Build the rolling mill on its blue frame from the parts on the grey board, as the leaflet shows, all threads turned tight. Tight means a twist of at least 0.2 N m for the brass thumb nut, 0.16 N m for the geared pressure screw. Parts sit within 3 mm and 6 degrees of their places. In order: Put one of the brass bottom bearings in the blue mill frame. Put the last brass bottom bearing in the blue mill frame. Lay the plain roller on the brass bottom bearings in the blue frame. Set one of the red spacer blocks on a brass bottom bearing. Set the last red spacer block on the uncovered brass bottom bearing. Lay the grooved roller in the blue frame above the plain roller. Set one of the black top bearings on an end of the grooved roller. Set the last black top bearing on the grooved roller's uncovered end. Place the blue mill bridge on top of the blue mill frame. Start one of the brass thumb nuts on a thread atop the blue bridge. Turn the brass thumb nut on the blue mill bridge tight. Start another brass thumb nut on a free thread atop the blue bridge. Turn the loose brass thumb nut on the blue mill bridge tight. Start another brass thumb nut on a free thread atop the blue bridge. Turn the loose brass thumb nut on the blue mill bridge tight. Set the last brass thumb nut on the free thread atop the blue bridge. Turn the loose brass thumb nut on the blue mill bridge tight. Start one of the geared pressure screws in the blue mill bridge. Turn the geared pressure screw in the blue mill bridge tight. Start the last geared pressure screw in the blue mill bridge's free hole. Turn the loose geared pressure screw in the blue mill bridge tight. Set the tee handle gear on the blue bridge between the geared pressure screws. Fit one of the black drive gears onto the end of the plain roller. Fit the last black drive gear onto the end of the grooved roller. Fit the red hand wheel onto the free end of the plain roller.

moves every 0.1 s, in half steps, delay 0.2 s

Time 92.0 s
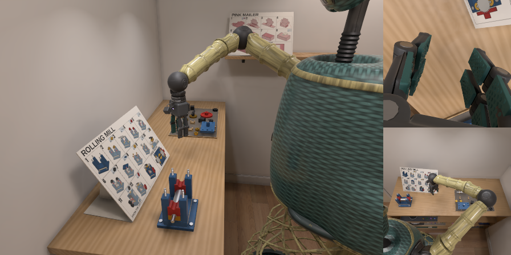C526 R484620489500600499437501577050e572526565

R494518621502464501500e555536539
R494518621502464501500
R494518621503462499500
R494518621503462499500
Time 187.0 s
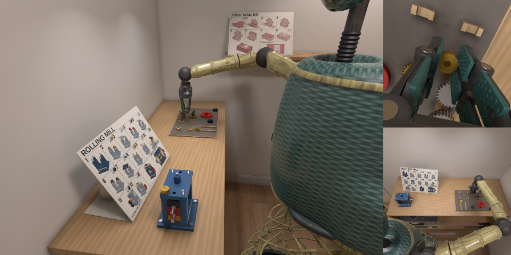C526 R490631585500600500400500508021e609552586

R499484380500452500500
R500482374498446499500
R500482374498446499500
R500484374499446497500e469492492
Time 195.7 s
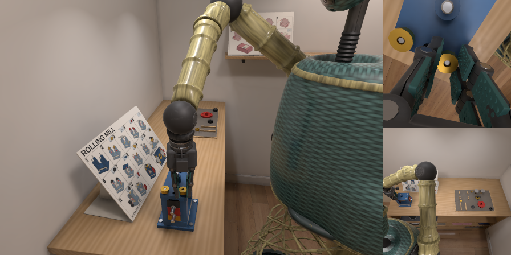C526 R492616380500600501600500495021e530491472

hold
R501498498498500499511
hold
hold
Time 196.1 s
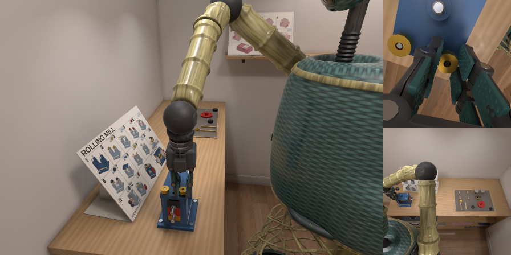C526 R492616380501600500600500494021e530491473

hold
hold
R500500500
R499500502500492500500
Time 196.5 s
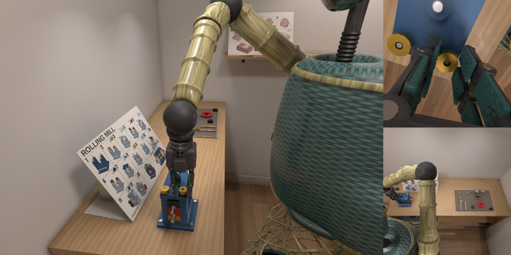C526 R492616380501600500600499494032e530491473

R499500502500474500500
R500500500500450500500
R500500500500424500500
R500500500500404500500
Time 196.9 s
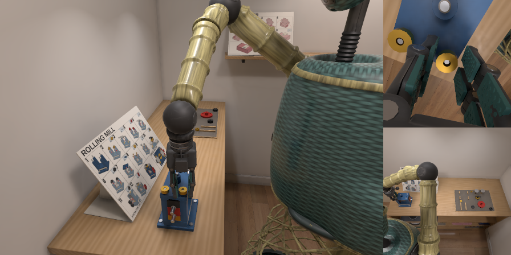C526 R492616380501600500599499514032e528494476

R500500500500398500500
R500500500500398500500
R500500500500398500500
R500502500500398500500
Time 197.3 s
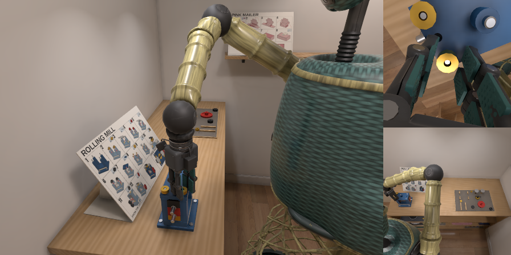C526 R492615380501600500555499584032e522506485

R500502500500398500500
R500500500500398500500
R501500498499396502500
R500500500499396502500
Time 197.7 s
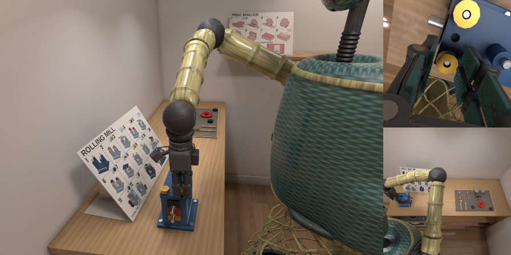C526 R492616380501600500490500599032e518517490

R502500501500398500500
R500500500501398498500
R500502500500398500500
R501500498500398500500
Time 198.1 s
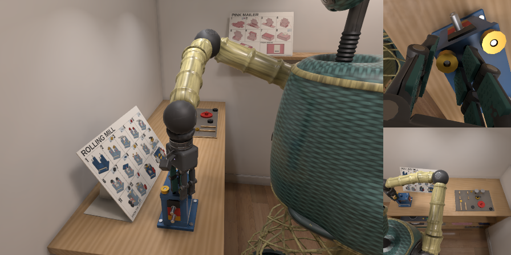C526 R492616380501600500416500555032e515527494

R501500498500398500500
R500500500500396500500
R500500500500396500500
R500502500500398500500
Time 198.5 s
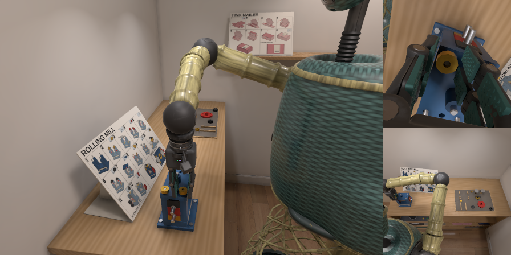C526 R492615380501600500401501489032e514534496

R500502500500398500500
R500500500500398500500
R500498500500396500500
R502500501500404500500
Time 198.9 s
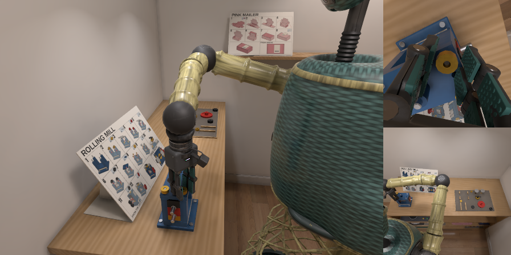C526 R492616380501600500437500422032e512541498

R502502501500424500500
R500500500500448500500e497518501
R501498498500474500500
R501500498
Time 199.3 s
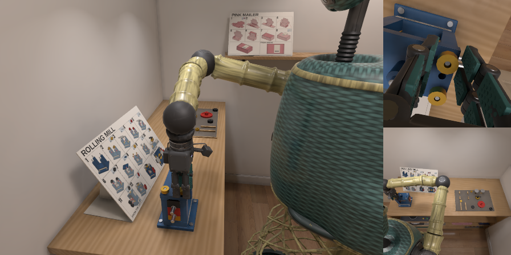C526 R492616380501600500493500400032e512546499

R500500500
hold
R500500500500500500480
hold
hold
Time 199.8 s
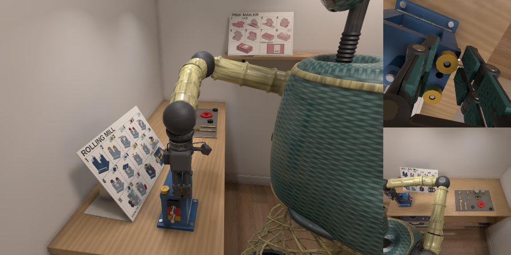C526 R492616380501600500494500400032e512546498

hold
R500500500500508500500
R500500500500526500500
R500500500500550500500
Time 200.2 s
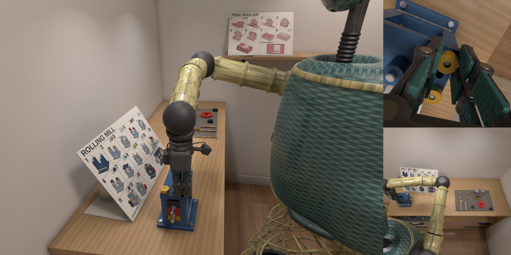C526 R492616380501600500492500400021e512546498

R500500500500578500500
R500500500502596501500
R500500500502602501500
R500500500500604500500e504476495
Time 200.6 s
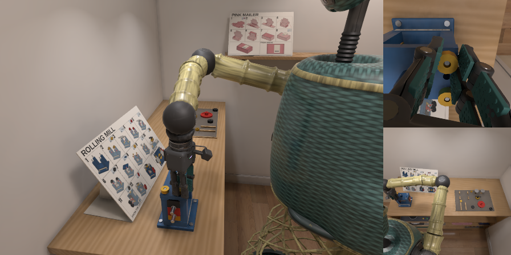C526 R492616380501600500434500425021e512541498

R500500500500604500500
R500500500500604500500
R500498500502604501500
R500498500500604500500
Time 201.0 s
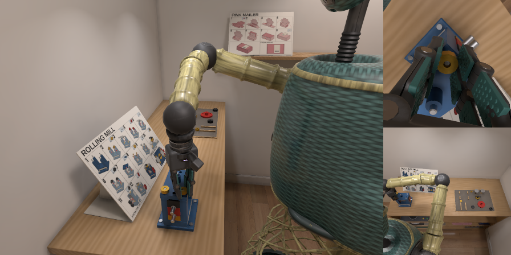C526 R492616380501600500401500485021e514535497

R500498500500604500500
R500498500500604500500
R500498500500604500500e509466486
R500498500500604500500
